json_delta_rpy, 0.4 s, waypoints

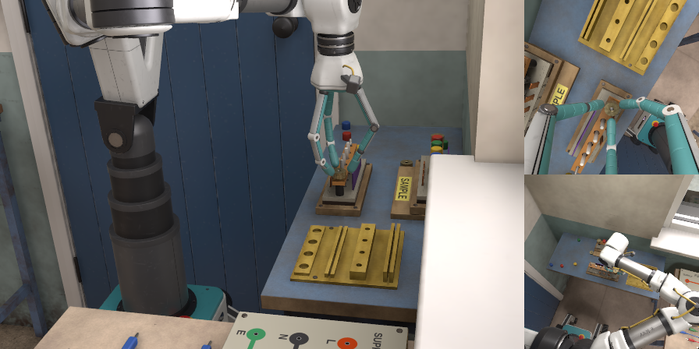R 492 -196 87, 0 0 -100, -100 4 0, 28, tips 0 -20 200, 17 11 199, -18 10 200. Base. Camera 668 -1287 569, -25 88 -41, 97 25 -7

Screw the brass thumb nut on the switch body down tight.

{"arm": {"position": {"x": -0.6, "y": 0.2, "z": -4.2}, "rotation": {"roll": -0.5, "pitch": 0.0, "yaw": 49.5}, "thumb": {"thumb_x": 0.0, "thumb_y": -0.2, "thumb_z": 0.0}, "index": {"index_x": 0.1, "index_y": 0.0, "index_z": -0.1}, "middle": {"middle_x": 0.0, "middle_y": 0.1, "middle_z": -0.1}}, "base": {"forward": 0.1, "left": 0.0, "turn_left": 0.0}}
